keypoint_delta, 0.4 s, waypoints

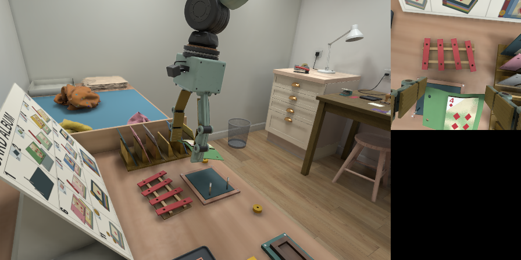R -17 296 568, -13 99 -7, -48 0 88, 122. Base. Camera 1218, 1 40 92, 100 -3 0

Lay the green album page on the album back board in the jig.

R498545448552501534556500526 B500500500
